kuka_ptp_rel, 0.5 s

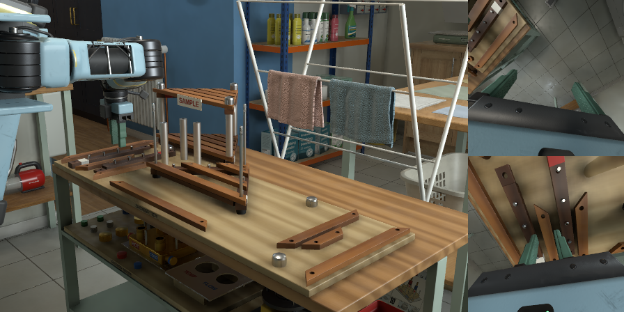R joints 105 -2 -101 69 -90 78 80, 496 69 79, 0 1 -100, -14 -99 -1, 32. L joints 129 71 -95 115 101 -100 75, 409 368 273, 0 1 -100, -50 87 0, 110. Torso joints 461. Base. Camera -451 -1232 510, 71 64 -29, 67 -75 0

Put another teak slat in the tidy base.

R: PTP_REL {A1 -3.69, A2 -0.87, A3 -2.13, A4 -2.01, A5 -2.39, A6 -3.11, A7 -0.34}
